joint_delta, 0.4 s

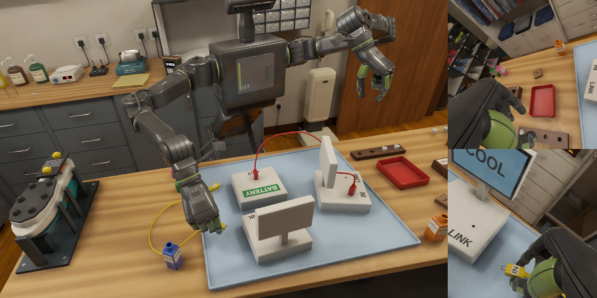R joints 84 57 -85 74 -96 51 -157, 612 -345 53, 1 17 -98, 100 -1 0, 6, tips 15 31 124, 16 58 126, 7 45 63, -10 42 56, -22 41 51. L joints 111 42 -83 106 74 -103 80, 486 202 240, 0 0 -100, -93 -38 0, 17, tips 15 -25 124, 15 -69 125, 6 -43 74, -10 -40 66, -22 -39 59. Torso joints 347. Base. Camera 1064 -431 612, -79 22 -57, 33 94 -9

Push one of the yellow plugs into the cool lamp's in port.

R580426422540319608643494t501509498i501490497m500500500r500501500l501500500 L499501500500499501500499t500501500i500500499m500500500r500500500l501500500 B500500500
